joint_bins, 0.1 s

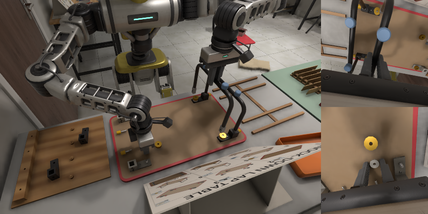R joints 77 27 -93 88 79 -81 -31, 466 -97 25, 0 0 -100, 100 6 0, 26. L joints 108 47 -96 113 -76 92 -112, 396 175 217, 0 0 -100, 6 -100 0, 13. Torso joints 372. Base. Camera 813 -124 591, -67 17 -72, 27 96 -2

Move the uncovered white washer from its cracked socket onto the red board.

128 128 128 128 128 128 128 80 128 128 128 128 128 128 128 0 128 128 128 128
